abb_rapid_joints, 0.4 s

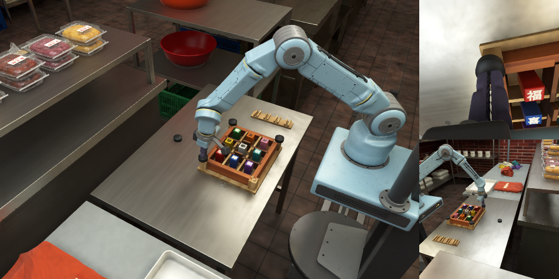R joints -30 51 -2 93 -11 37 20, 573 266 88, 9 0 -100, 0 -100 0, 3. Torso joints 502. Camera 142 1046 938, 35 -67 -66, -88 -48 3
MoveAbsJ [-29.6,51.2,-2.1,92.7,-11.0,36.5,20.2], vmax, fine, tool0;
g_MoveTo 2.8;
Set_torso [502.2];

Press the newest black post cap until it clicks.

MoveAbsJ [-29.6,52.7,-2.1,92.3,-10.7,35.2,20.6], vmax, fine, tool0;
g_MoveTo 0.0;
